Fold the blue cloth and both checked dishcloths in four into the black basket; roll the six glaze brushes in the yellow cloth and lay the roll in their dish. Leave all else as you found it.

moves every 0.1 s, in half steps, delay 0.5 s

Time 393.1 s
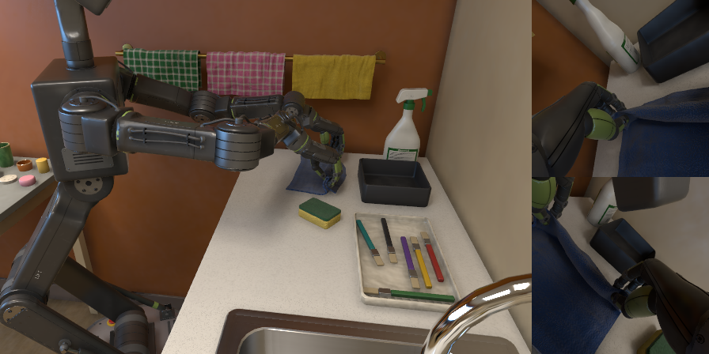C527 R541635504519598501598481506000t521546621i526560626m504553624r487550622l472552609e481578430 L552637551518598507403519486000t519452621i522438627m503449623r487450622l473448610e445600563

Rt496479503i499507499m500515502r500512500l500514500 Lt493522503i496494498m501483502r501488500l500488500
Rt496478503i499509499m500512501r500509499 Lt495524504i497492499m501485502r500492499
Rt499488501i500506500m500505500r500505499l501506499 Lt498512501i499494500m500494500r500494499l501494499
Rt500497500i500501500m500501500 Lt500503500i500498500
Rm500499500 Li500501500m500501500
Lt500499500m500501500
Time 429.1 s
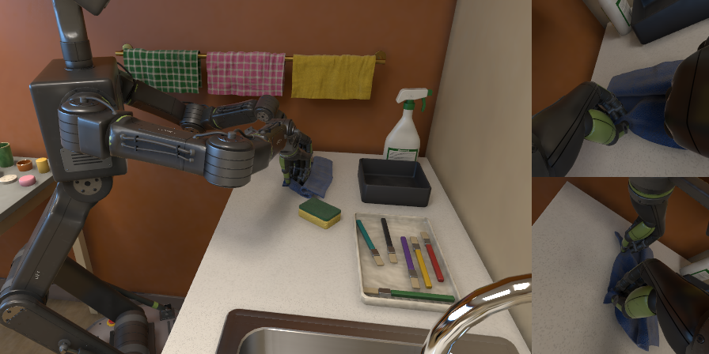C527 R514641514501600501543499591000t518544623i521559627m504552625r488548622l473549609e479581421 L523643545501600499406501465007t516460622i521440624m504438624r487441622l472438609e435614574

Lt504472484i499517493m501507497r500501500l500501500
L495510502i500518493m501508497r500502500l500502500
hold
Lt504472484
Ll500501500
L496508500r500501500
Li498519493m500508497
hold
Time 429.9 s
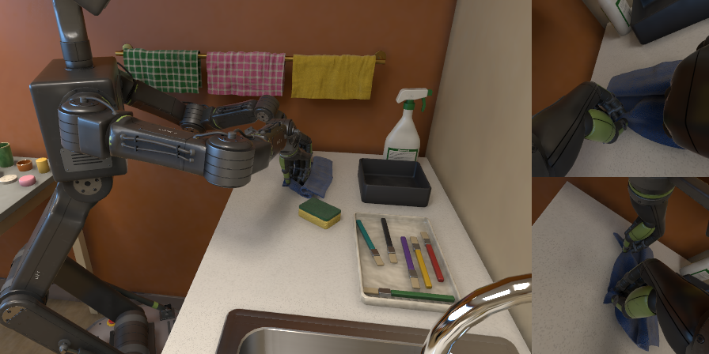C527 R514641514501600501543499591000t518544623i521559627m504552625r488548622l473549609e479581421 L523643545501600499406501465001t516456621i521440624m504440624r487442622l472440609e435614574

hold
R499490493 L497494501500498504500t503471483l500501500
R500476487497502501500 L499478502500496504500
R502466486 L501466503501494503500m500508497
R502462486497502501500 L499460502i498519492r500501500
R501464487499504502500 L499460502500494500500t503470483
R502464490 L501460503500494500500i497520492m501508497
R502464490498502499500 L503462503502494501500t503470483
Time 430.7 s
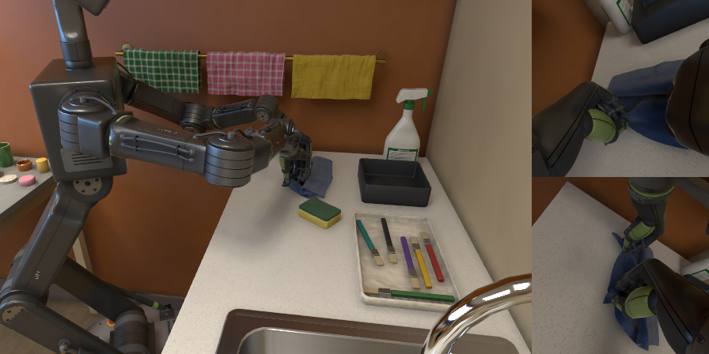C527 R514640513501600501543499590000t518544623i521559627m504552625r488548622l473549609e479581420 L523642545500600499407500464000t517456622i522440625m504441624r487444622l472442609e435614573

R504466491498502499500 L505464504502492501500m501508497l500501500
R507466490 L506462507500492500500t504469483m500508497r500501500
R508464488497504501500 L506462507500492500500i500521491
R507466490497504501500 L507462508500492500500l500501500
R507466490e498478499 L508460510501492498500t505469482m501509496r500501500
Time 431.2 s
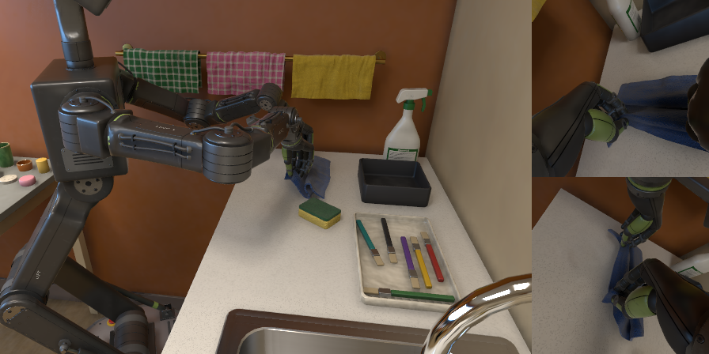C527 R516631510500600500545500589000t518544623i521559627m504553625r488548622l473549609e478577417 L524633545499600500408499460000t517456622i522440625m504442624r487445622l472442609e438609572

R508466488497504501500e501480503 L508462510503492499500
R509464489e501488503 L508462510503492499500
R510466492e499486502 L511464509500492500500
R510470492497504501500 L511466509500492500500
R506480492 L504478511
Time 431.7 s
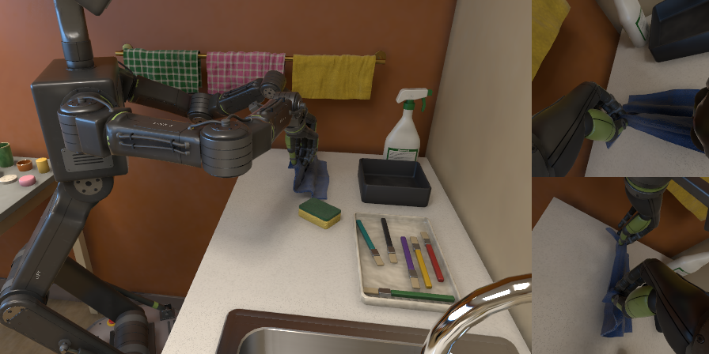C527 R518621509500600500546500589000t518544623i521559627m504553625r488548622l473549609e478573417 L526624544498600499411498455000t515456622i517440625m503443624r487446622l472444609e442603569

L499486513503496499500
R498500495498500499500
L499498513
hold
hold
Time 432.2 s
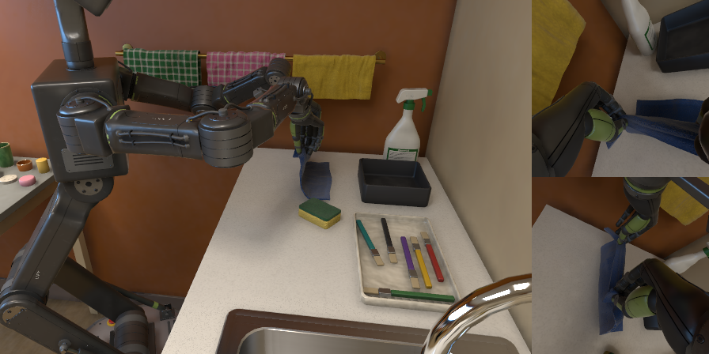C527 R521612507500600500548500587000t518545622i521560627m504554626r488548622l473549609e478568417 L529615543498600499413498450000t515456622i517441625m503443624r487446622l472444609e446596565

hold
hold
R496500494 L498494510
R495490496 L491482505502496496500
R492482498 L487472499502494496500e503480508
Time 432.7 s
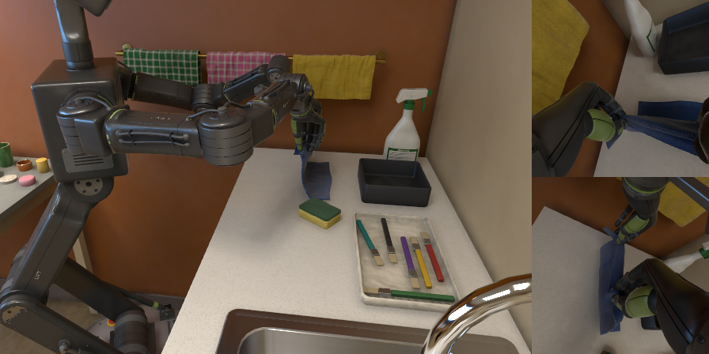C527 R522611507500600501548499588000t518545622i521560627m504554626r488548622l473549609e478568417 L529614543498600500414498450000t515456622i517441625m503443624r487446622l472444609e446595565

R494486499 L489478499
R496494500 L494490504501498498500
hold
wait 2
L498496505
R498500504 L498496510 B499498500
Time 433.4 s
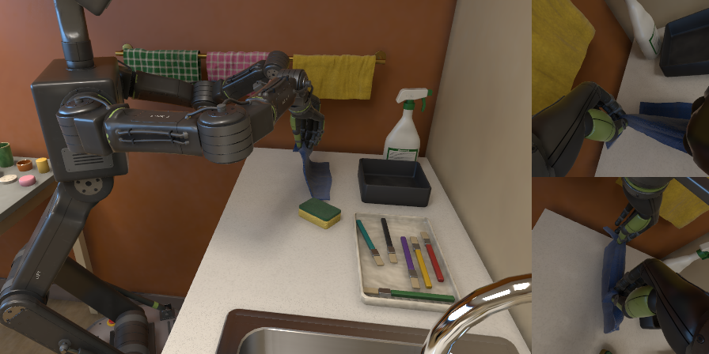C527 R521608507500600500549500587000t518545623i521560627m504553625r488548622l473549609e478566417 L528610542500600500415500448000t515456622i517440625m503443624r487446622l472444609e446592566

R498500508 L498496514 B498496500
R497500512 L499498517 B497494500
R498498514 L500498520 B497492500
R501498518 L500496524 B496491500
R502500521 L501496527 B495489500
R499500526 L501498531 B495488500
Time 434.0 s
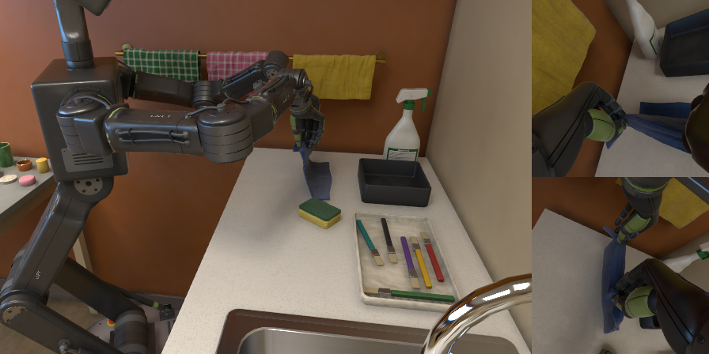C527 R521608508500600500549500587000t518545623i521560627m504553625r488548622l473549609e478566417 L528610542500600500415500448000t515456622i517440625m503443624r487446622l472444609e446593566

R501500527 L500498533 B495487500
R503500528 L502498534 B494487500
R502500529 L502498534 B494486500
R499500530 L501496536 B494486500
R500500529 L501496536 B494486500
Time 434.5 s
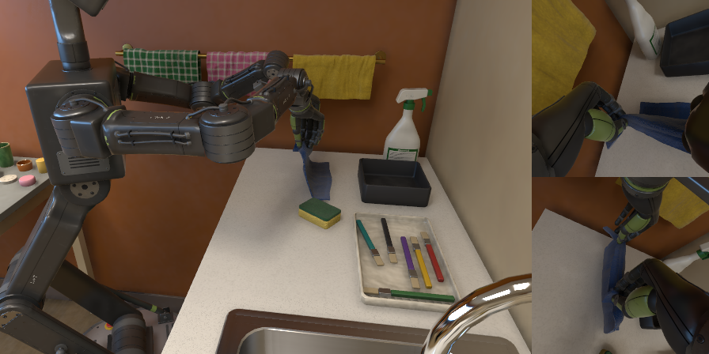C527 R521608507500600500549500587000t518545623i521560627m504553625r488548622l473549609e479566417 L527610542500600501415500448000t515456622i517440625m503443624r487446622l472444609e445593564

R503500528 L502496534 B494486500
R501500527 L500496533 B494487500
R500500524 L501498531 B495488500
R500500524 L500498529 B495489500
R500500520 L499498526 B496491500
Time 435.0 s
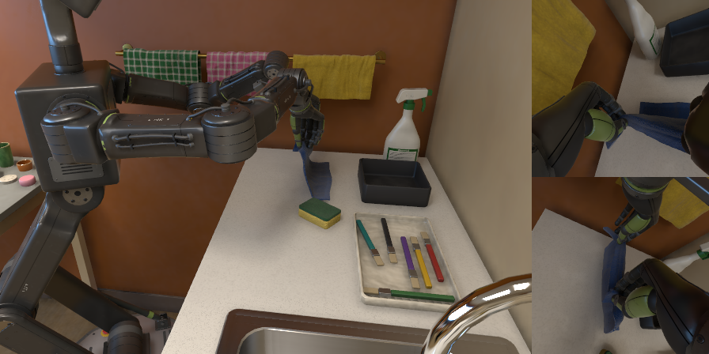C527 R521608507500600500549500587000t518545623i521560627m504553625r488548622l473549609e480566416 L528610542500600501415500448000t515456622i517440625m503443624r487446622l472444609e443593560

R500500515 L499496522 B497493500
R499498513 L498496519 B498494500
R498500508 L500498515 B498496500
R498500504
hold
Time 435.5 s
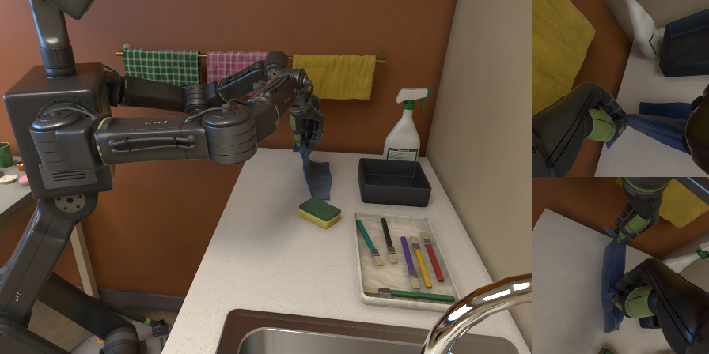C527 R521608507500600500549500587000t518545623i521560627m504553625r488548622l473549609e480566416 L528610542500600501415500448000t515456622i517440625m503443624r487446622l472444609e441592555

hold
hold
hold
hold
R496498498500500500500 L496498498500500500500
